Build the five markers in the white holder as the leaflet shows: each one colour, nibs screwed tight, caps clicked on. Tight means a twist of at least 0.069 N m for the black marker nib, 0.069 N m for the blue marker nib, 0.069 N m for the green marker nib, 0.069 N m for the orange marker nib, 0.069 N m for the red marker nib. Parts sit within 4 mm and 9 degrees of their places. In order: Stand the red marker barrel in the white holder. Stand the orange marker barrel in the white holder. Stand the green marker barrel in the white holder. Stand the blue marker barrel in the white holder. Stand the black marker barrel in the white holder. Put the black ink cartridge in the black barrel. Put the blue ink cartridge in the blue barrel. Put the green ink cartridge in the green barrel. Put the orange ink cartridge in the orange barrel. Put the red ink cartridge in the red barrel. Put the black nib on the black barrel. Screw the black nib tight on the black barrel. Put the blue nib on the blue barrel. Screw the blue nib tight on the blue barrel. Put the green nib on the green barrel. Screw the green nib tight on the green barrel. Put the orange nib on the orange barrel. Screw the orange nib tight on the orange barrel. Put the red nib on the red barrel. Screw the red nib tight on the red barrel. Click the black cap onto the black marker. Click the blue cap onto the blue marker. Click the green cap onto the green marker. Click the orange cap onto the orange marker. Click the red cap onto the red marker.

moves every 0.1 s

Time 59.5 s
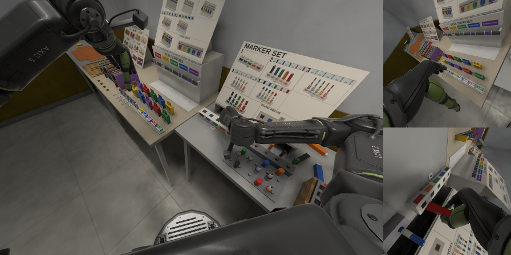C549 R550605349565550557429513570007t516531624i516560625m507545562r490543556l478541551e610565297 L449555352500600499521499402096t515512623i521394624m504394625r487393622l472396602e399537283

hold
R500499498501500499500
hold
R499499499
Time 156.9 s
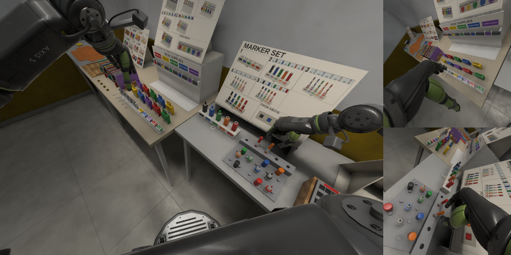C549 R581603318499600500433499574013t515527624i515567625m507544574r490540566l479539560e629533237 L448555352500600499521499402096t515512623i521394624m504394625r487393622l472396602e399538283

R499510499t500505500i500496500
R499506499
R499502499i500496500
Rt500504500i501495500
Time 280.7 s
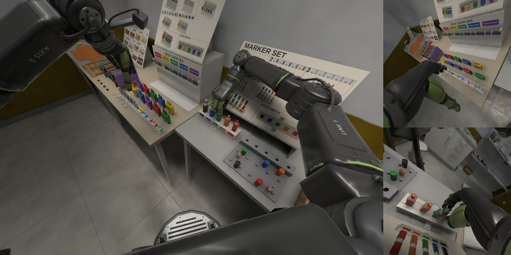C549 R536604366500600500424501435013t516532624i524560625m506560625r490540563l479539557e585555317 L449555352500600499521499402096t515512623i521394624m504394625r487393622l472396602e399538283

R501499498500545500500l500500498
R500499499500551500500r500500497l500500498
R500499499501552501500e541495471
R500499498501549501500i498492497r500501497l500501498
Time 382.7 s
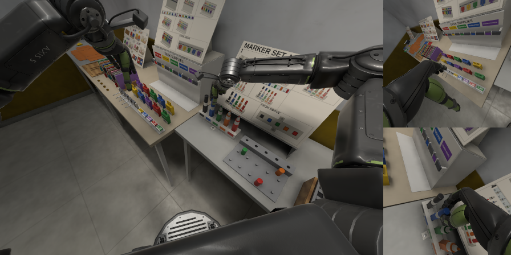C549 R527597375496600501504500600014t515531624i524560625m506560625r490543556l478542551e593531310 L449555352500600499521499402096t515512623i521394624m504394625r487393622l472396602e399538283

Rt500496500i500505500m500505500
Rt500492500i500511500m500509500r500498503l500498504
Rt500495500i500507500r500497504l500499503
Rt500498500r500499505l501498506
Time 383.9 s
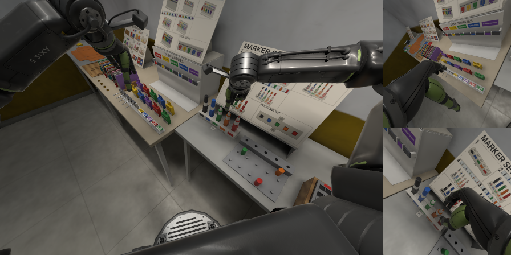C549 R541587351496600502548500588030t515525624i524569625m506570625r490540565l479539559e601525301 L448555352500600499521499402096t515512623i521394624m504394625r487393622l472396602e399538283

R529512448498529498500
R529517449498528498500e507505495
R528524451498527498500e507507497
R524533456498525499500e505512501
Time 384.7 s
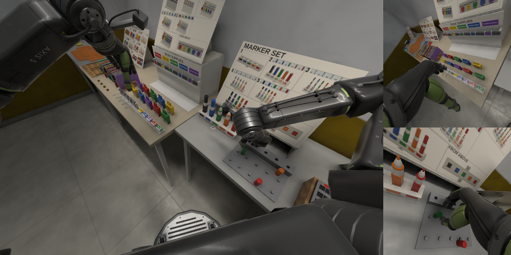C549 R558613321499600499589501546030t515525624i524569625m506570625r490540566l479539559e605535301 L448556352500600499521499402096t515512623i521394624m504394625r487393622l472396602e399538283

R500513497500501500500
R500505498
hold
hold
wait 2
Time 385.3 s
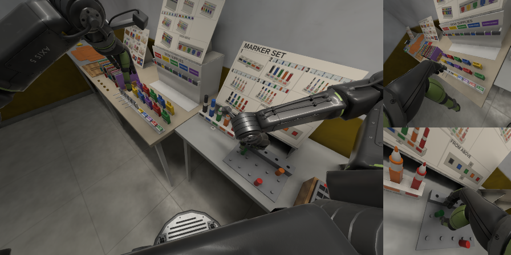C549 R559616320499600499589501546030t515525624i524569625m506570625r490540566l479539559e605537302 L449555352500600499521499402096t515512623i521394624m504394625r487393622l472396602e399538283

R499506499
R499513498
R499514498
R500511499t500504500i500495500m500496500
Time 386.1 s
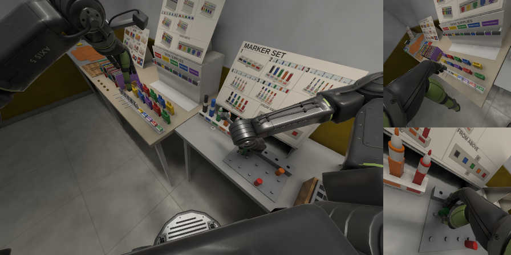C549 R558622320499600499589501546020t515529624i524563625m506565625r490540566l479539559e603541304 L449555352500600499521499402096t515512623i521394624m504394625r487393622l472396602e399538283

Rt500503500i500495500m500496500
Rt500504500i500495500m500496500
Rt500499500i499500500m500496500
Rt500501500i499498500m500501500
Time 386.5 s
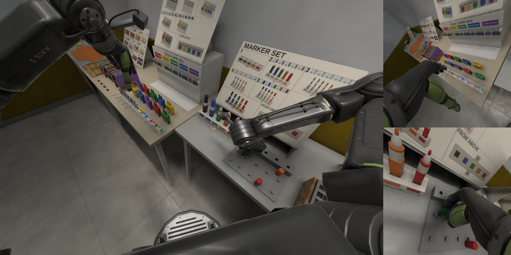C549 R558622320499600499589501546015t515530625i524560626m506560625r490540566l479539559e603541304 L448555352500600499521499402096t515512623i521394624m504394625r487393622l472396602e399538283

R500497499t501508498i499495499m500498499r500500499
R499486500500499500500t501515496i499492498m500496498r500500497l500500497
R498472502500497500500t501516495i499492497m500494497
R493460512500491500500t501515495i498491496m500493497r500500497
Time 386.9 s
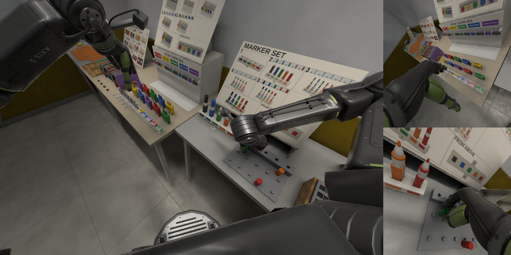C549 R558616321499600499588501548012t515532624i524559626m506561625r490540563l479539557e605538302 L448556352500600499521499402096t515512623i521394624m504394625r487393622l472396602e399538283

R487455524500484500500t502515495r500500497l501501498
R482457534500477499500t502516495i498490497m499492497l501501498
R479463540500473500500r500500497l501501498e498482495
R477468544500470500500t502517495r500500497l500500498e497485497
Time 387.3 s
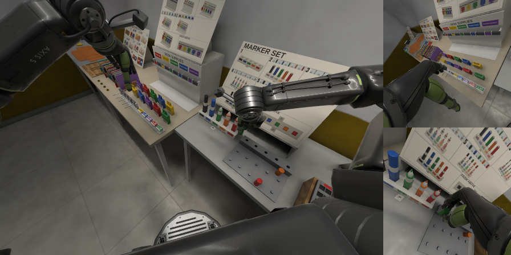C549 R551598336499600499568501573012t515532624i524558626m506560625r490540560l479540555e606530299 L448555352500600499521499402096t515512623i521394624m504394625r487393622l472396602e399538283

R476471545501469500500l500500498e496492500
R475474547501468500500r500501498l500500498e495496503
R476479547501468501500e494497504
R479488540501472501500
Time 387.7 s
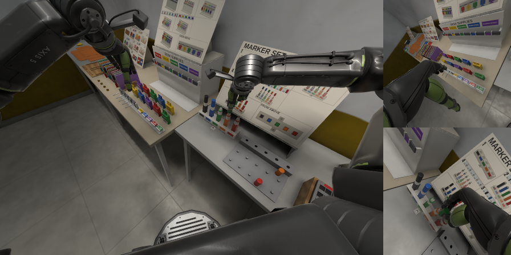C549 R540588356500600499527502596012t515533624i524558626m506560625r490541558l479540552e603527300 L449556352500600499521499402096t515512623i521394624m504394625r487393622l472396602e399538283

R483496531501478500500i498490496r499501499l500501499
R490503518501487500500
R496507507501494501500
R499506501t503517494r500501499
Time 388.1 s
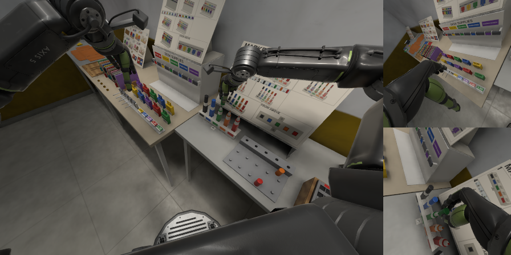C549 R536588366500600499504501600012t515533624i524558626m506560625r490542557l478541551e601529302 L449556352500600499521499402096t515512623i521394624m504394625r487393622l472396602e399538283

hold
R499500498
hold
hold
hold
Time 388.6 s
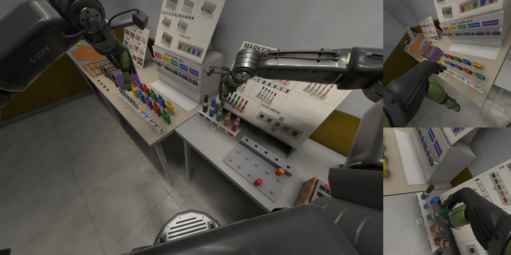C549 R536589366499600500504500600012t515533624i524558626m506560625r490542556l478541551e602529302 L448555352500600499521499402096t515512623i521394624m504394625r487393622l472396602e399538283

R500502499501500502500
R500505499502500504500
R500510499
R500513499501500501500
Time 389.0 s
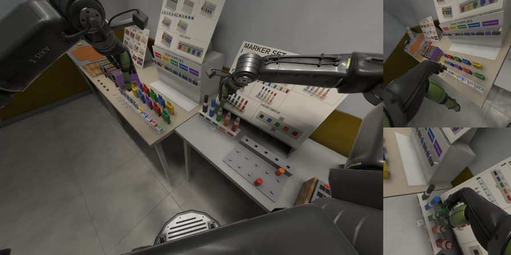C549 R536591366496600501504499600012t515533624i524558626m506560625r490542556l478541551e603531302 L449555352500600499521499402096t515512623i521394624m504394625r487393622l472396602e399538283

R500513499
R500510499
R499507498
R499506498
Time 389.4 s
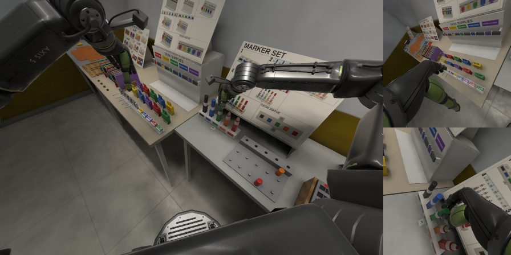C549 R536597366495600502504499600012t515533624i524558626m506560625r490542556l478541551e603533302 L449555352500600499521499402096t515512623i521394624m504394625r487393622l472396602e399538283

R499506499e497499502
R500508499
hold
hold
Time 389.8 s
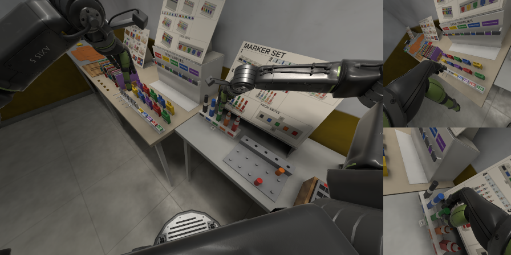C549 R535597367495600502504498600011t515533624i524558625m506559624r490542556l478541551e603533303 L448555352500600499521499402096t515512623i521394624m504394625r487393622l472396602e399538283

R500503499
R500500499500500500500t501513496i498493497m500495498
R500500499t500504499i499497499m500498499
R500500498t500499500i500501500m500501500
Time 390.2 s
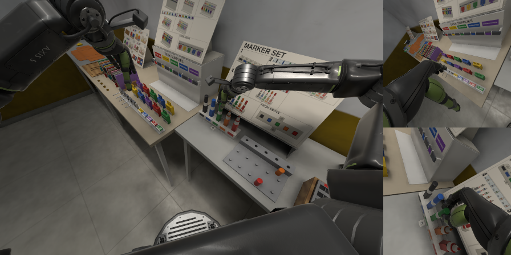C549 R535597366495600502504498600012t515532624i524559625m506560624r490542556l478541551e603533303 L448555352500600499521499402096t515512623i521394624m504394625r487393622l472396602e399538283

Rt500497500i500503500m500503500
Rt500496500i500505500m500505500
Rt500492500i500511500m500509501r500500503l500499502
Rt500495500i500509500m500507501r500499504l500498505
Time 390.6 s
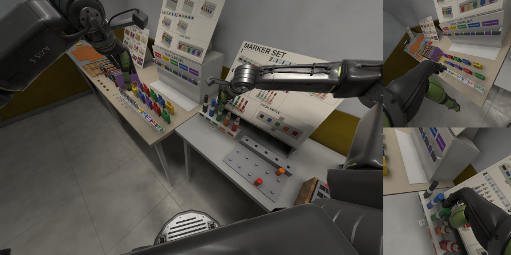C549 R535597366495600502504498600023t515527624i524564625m506565625r490542557l478541552e603533303 L449555352500600499521499402096t515512623i521394624m504394625r487393622l472396602e399538283

Ri500505500r500498507l500499504
hold
Rm501500500r500499505l500500502
R500496499r500500502
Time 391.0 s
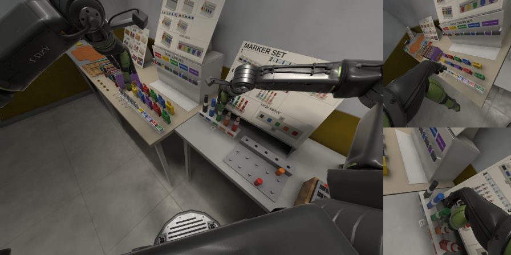C549 R535597366495600502504498600031t515524624i524570625m506569625r490540564l478540556e603533303 L449555352500600499521499402096t515512623i521394624m504394625r487393622l472396602e399538283

R501484497500499500500r500500502
R504473492500497500500l501500502
R516475477500492499500
R528484461500485499500
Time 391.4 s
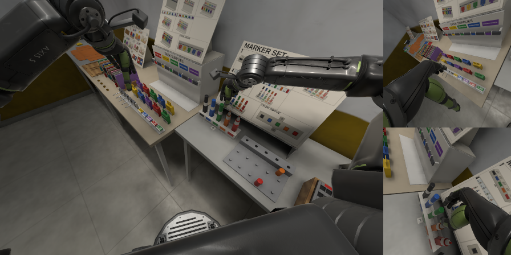C549 R539589362495600502498498600031t515524624i524570625m507569625r490540566l479540558e609532297 L449555352500600499521499402096t515512623i521394624m504394625r487393622l472396602e399538283

R535498453500482499500l500499501e544522451
R536510452500481499500
R535518452499481499500
R534521453499481499500
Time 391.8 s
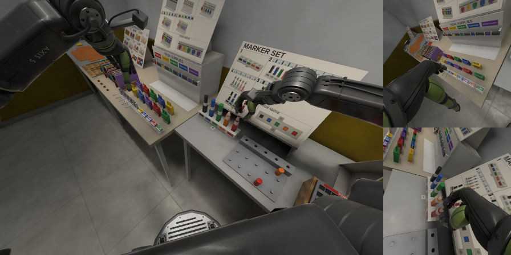C549 R554592342496600502471497596031t515524624i524570625m507569625r490540566l478539559e626546273 L448555352500600499521499402096t515512623i521394624m504394625r487393622l472396602e398538283

R533521453499481499500
R533520453499481499500e508547433
R534520453499482498500e499546432
R534520453499482498500e491540434
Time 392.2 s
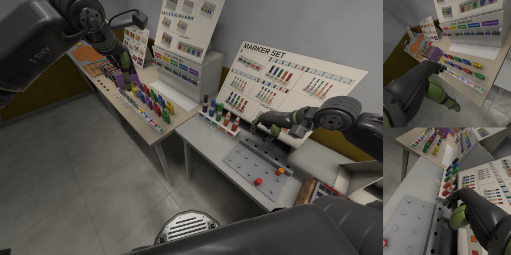C549 R569601321497600501445498584031t515524624i524569625m507569625r490540566l478539559e630568243 L448555352500600499521499402096t515512623i521394624m504394625r487393622l472396602e398538283

R534521454500481499500e484531437
R533522455499482499500e481523443
R528520462499485499500e483513456
R521517471499488499500e487507471
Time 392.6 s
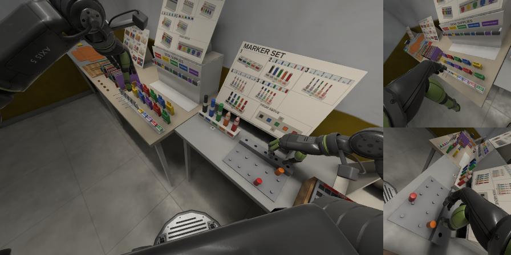C549 R583611303498600501426498567031t515524624i524569625m507569625r490540566l478539559e623579218 L448556352500600499521499402096t515512623i521394624m504394625r487393622l472396602e398538284

R514513482499492499500e492503483
R507508491e495502492
R502504496499499499500
R500501499
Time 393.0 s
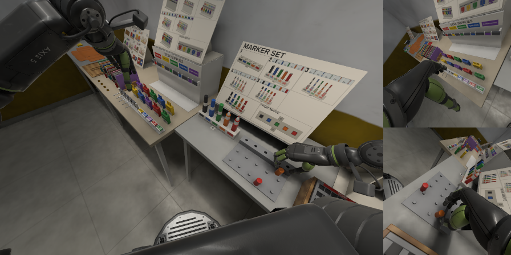C549 R588615298499600500421499561031t515524624i524569625m507569625r490540566l478539559e620580213 L448555352500600499521499402096t515512623i521394624m504394625r487393622l472396602e399538284

hold
hold
hold
R500506500
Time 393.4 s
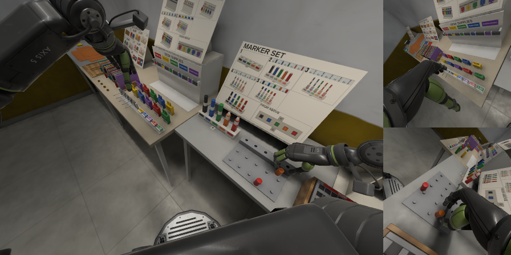C549 R588615298500600500421500561031t515524624i524569625m507569625r490540566l478539559e620580213 L448556352500600499521499402096t515512623i521394624m504394625r487393622l472396602e399538284

R500513500
R500514500
R500511500t500504500i499495500m500495500e501496498
R499507499
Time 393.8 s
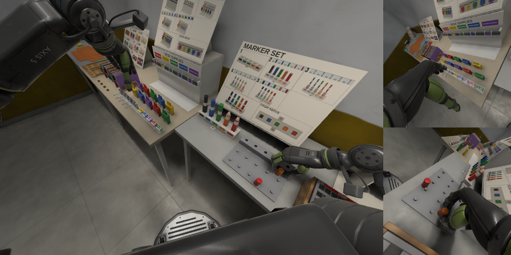C549 R588621298500600500421500561026t515526624i524567626m507567625r490540566l478539559e620579213 L448556352500600499521499402096t515512623i521394624m504394625r487393622l472396602e399538284

R499503499t500504500i500494500m500495500
Rt500504500i500495500m500495500
Ri500495500m500495500
Rt500503500i500494500m500495500
